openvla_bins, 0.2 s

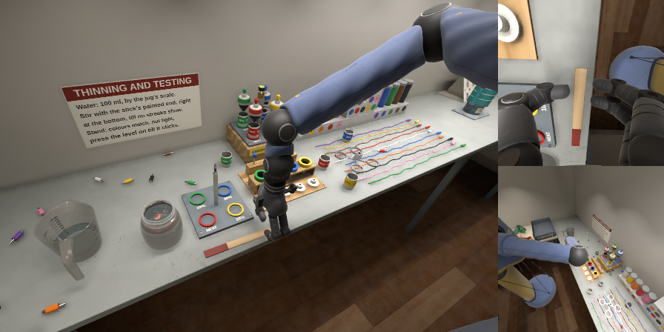R 58 196 806, -7 77 64, 44 60 -67, 34, tips 0 -29 158, 15 27 160, -15 27 160. Base. Camera 695, 7 -77 -63

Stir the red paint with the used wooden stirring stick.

127 137 136 129 129 130 57 128 128 128 128 128 128 128 128 128 128 128 128
